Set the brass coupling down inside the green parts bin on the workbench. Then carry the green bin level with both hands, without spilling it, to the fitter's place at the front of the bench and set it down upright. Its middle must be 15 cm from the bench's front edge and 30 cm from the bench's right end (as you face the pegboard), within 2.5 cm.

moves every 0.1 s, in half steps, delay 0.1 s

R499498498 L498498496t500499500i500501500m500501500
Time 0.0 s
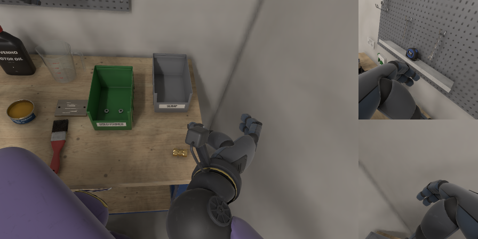C554 R529584307481547586598504519083t517489604i526592607m507592607e566590219 L414578387544554572587494451083t517511604i526408607m507408607e346560318

L501504497496502495500t500489501i500512500m500512500
R498498496 L503516497490508487500
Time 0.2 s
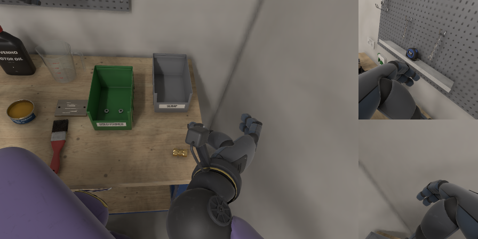C554 R529584307481547586598504519083t517489604i526592607m507592607e566590219 L414578387544554571587494451083t517510604i526409607m507409607e346560318

L506530498483514475500t500486501i500512500m500512500
L507544497475518467500t500494500i500505500m500505500
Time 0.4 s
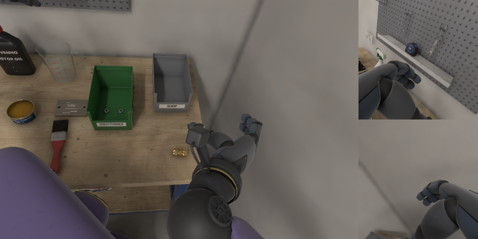C554 R529584306481547586598505519083t517489604i526592607m507592607e566590219 L415581387551554567584486448068t517501605i526418607m507418607e344562319

L513554494469520463500t500494500i500505500m500505500
L517562495466520460500t500498500i500501500m500500499
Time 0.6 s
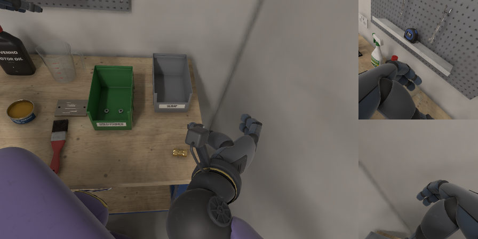C554 R529584306481547586598505519083t517489604i526592607m507592607e566590219 L416586387562553557577469445060t517497606i526421607m507421607e340569322

L520566496464518461500t500491500i500505500m500503500
L520570496462518462500t500499500i500501500m500501500
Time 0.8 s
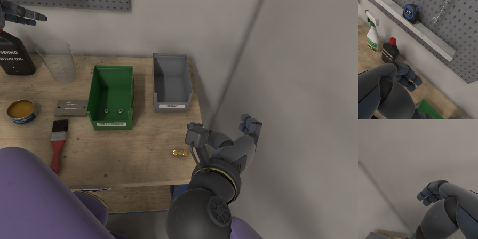C554 R529584306481547586598505519083t517489604i526592607m507592607e566590219 L419593386574550545567451445057t517495606i526423607m507423607e336578327

L522572495458516464500t500492500i500506500m500503500
L527574493457516466500t500502500i500502500e496574526
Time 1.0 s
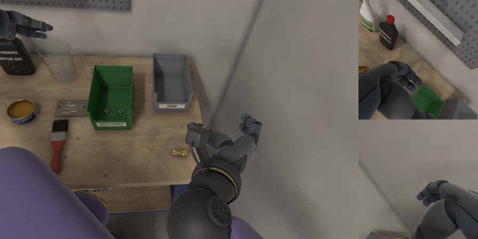C554 R529584307481547586598505519083t517489604i526592607m507592607e566590219 L421601385583545533556434449052t517492606i526424607m507424607e334590332

L533574490456514469500i500501500e495532504
L532570488454510470500t500504500
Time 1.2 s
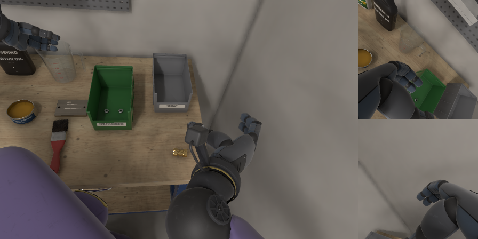C554 R529584307481547586598505519083t517489604i526592607m507592607e566590219 L425609385590538521544420458049t517491606i526426607m507426607e333599336

L534568488454510470500
L535562489455510467500
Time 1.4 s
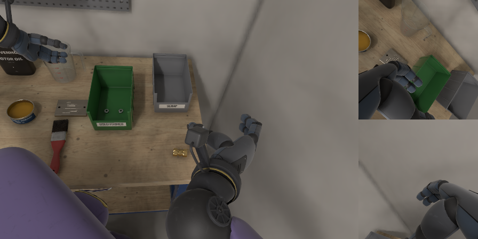C554 R529584306481547586598505519083t517489604i526592607m507592607e566591219 L429617383594530512533410472052t517493606i526426607m507426607e333601335

L538554488456510464500
L544546485458508464500
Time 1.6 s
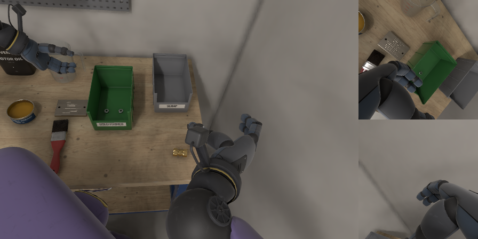C554 R529584307481547586598505519083t517489604i526592607m507592607e566590219 L433623382598519504520403487052t517494606i526426607m507426607e333602336

L548538486458508464500
L553534486460508463500
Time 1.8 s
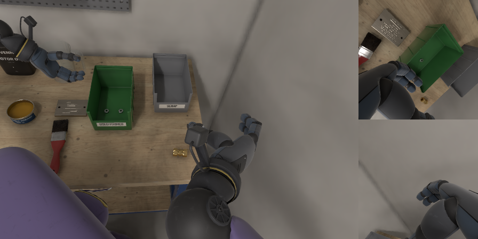C554 R529584307481547586598504519083t517489604i526592607m507592607e566590219 L438627381600506499506400502052t517494606i526426607m507426607e334605338

L557528486461506460500
L564524486462502458500
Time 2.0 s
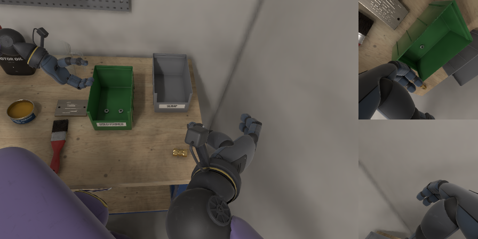C554 R529584307481547586598505519083t517489604i526592607m507592607e566590219 L444630380600491497492402518052t517494606i526426607m507426607e336610341

L566520482464496457500
L567518480467490458500
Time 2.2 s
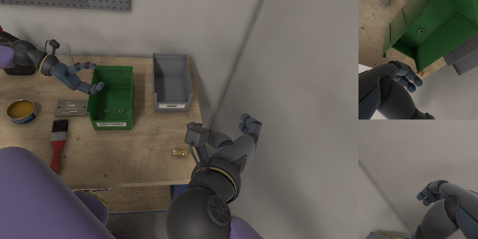C554 R529584307481547586598505519083t517489604i526592607m507592607e566590219 L451633379597474499476408531052t517494606i526426607m507426607e339615345

L565516479468480461500
L564514477469470463500
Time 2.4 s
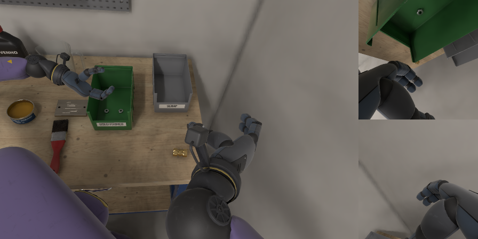C554 R529584307481547586598505519083t517489604i526592607m507592607e566590219 L458634377592460508461417541052t517494606i526426607m507426607e343621347

L562512473468462472500
L560512472467458484500
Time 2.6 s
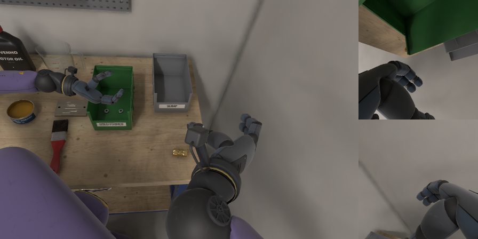C554 R529584307481547586598504519083t517489604i526592607m507592607e566590219 L465636375584451524446429544052t517494606i526426607m507426607e346628349

L555508472466458497500e549560514
L553508471462462512500e562530528
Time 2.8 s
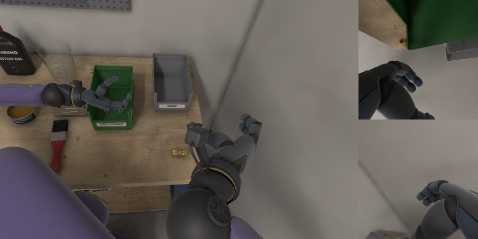C554 R529584307481547586598504519083t517489604i526592607m507592607e566590219 L472637373577452543436437543052t517494606i526426607m507426607e350637349

L550512470460470524500e569504540
L548520470457482532500e575492542
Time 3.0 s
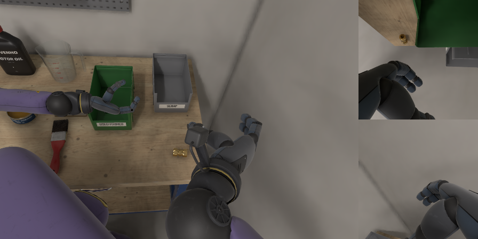C554 R529584306481547586598504519083t517489604i526592607m507592607e566590219 L477639370573464559434439544052t517494606i526426607m507426607e356641352

L548524470457492536500e578482540
L547528469458500538500e581478537
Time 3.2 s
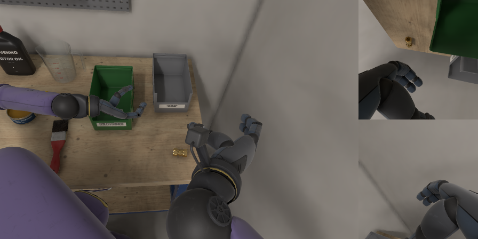C554 R529584307481547586598505519083t517489604i526592607m507592607e566590219 L483642368572483567439439551052t517494606i526426607m507426607e364640356

L548530470458506540500e581476532
L551530472458510540500e585478526
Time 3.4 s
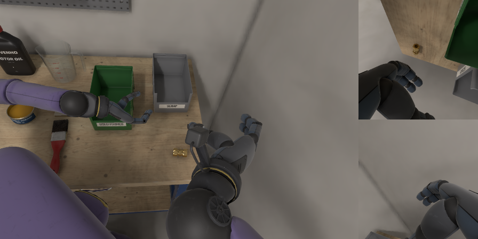C554 R529584306481547586598505519083t517489604i526592607m507592607e566590219 L488646365574504567448439560052t517494606i526426607m507426607e372638360

L550530470458514538500
L550532470458514538500
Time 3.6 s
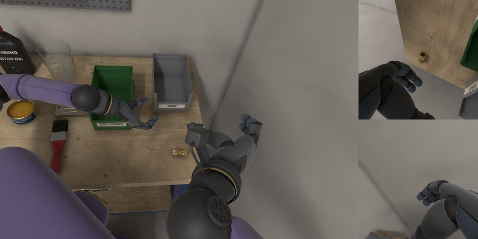C554 R529584306481547586598505519083t517489604i526592607m507592607e566590219 L494650362574525562460443571052t517494606i526426607m507426607e381635363

L548530470458516538500
L548530470457516536500
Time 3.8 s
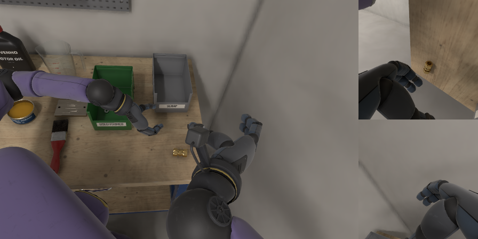C554 R529584306481547586598504519083t517489604i526592607m507592607e566590219 L499654359573544553471449581052t517494606i526426607m507426607e390634365

L546530471457516536500
L546532471457516536500
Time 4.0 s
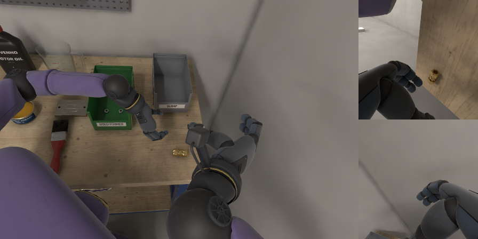C554 R529584306481547586598505519083t517489604i526592607m507592607e566590219 L504658356569561540483460590052t517494606i526426607m507426607e399633365

L546530471460516533500
L543530473461516530500
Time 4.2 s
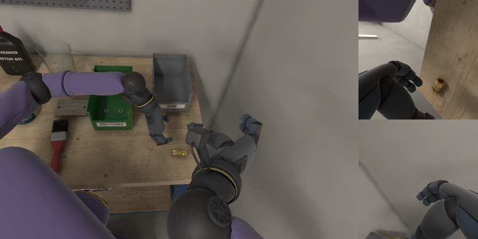C554 R529584306481547586598505519083t517489604i526592607m507592607e566590219 L509662352561575525493474596052t517494606i526426607m507426607e410633363

L537528475465514526500
L533524479471510523500
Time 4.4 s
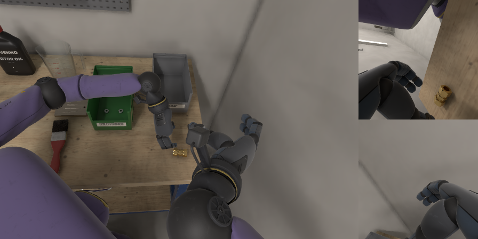C554 R529584306481547586598505519083t517489604i526592607m507592607e566590219 L514666349554584510502487599052t517494606i526426607m507426607e420634360

L525518483476508519500
L518514486480506515500
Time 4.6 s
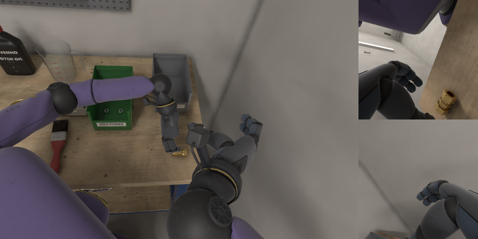C554 R529584306481547586598505519083t517489604i526592607m507592607e566590219 L517669347547588499506498600052t517494606i526426607m507426607e429634356

L511510491487504510500
hold
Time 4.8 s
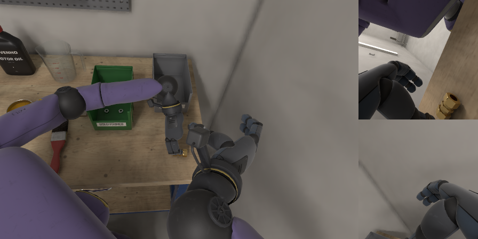C554 R529584306481547586598505519083t517489604i526592607m507592607e566590219 L519670346542590492508505600052t517494606i526426607m507426607e435634353

hold
hold
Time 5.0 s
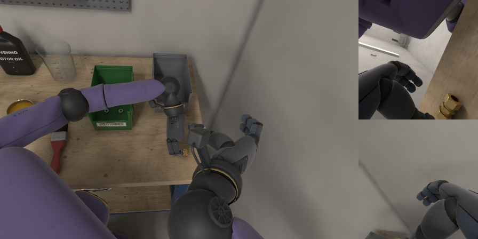C554 R529584306481547586598505519083t517489604i526592607m507592607e566590219 L520671345541590490509507599052t517494606i526426607m507426607e438634351

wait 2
L497496497
L495494498
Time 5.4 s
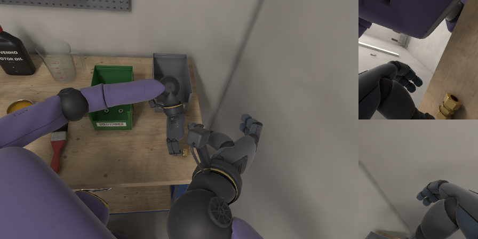C554 R529584306481547586598505519083t517489604i526592607m507592607e566590219 L520671345542590491508506599052t517494606i526426607m507426607e438634351

hold
hold
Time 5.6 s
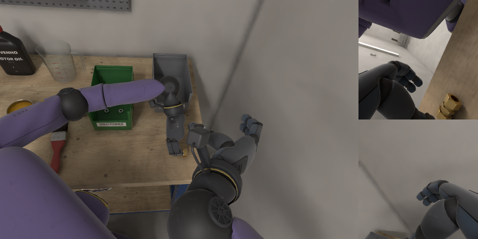C554 R529584306481547586598505519083t517489604i526592607m507592607e566590219 L519670345542590491508506599052t517494606i526426607m507426607e437634352

L497500497
L499518498
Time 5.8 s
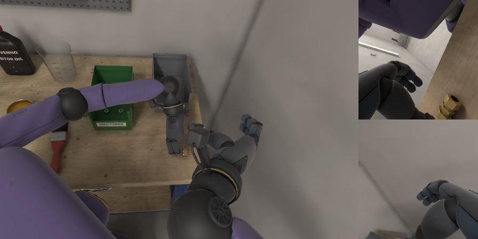C554 R529584306481547586598505519083t517489604i526592607m507592607e566590219 L519670345542590491508506599052t517494606i526426607m507426607e437634352

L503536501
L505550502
